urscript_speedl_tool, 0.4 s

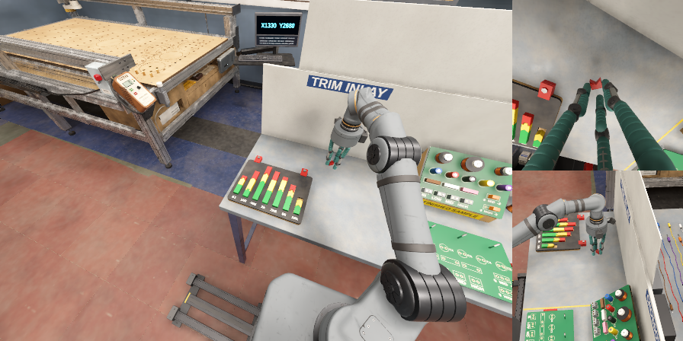R 338 627 569, 1 100 0, 69 -1 72, 27. Base. Camera 675, 0 77 64, 100 0 0

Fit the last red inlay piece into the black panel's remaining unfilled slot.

speedl(in_tool([-0.006, -0.131, -0.026, -0.01, 0.01, -1.55]), a=5)
rq_move(207)
set_base([0.000, 0.000, 0.000])
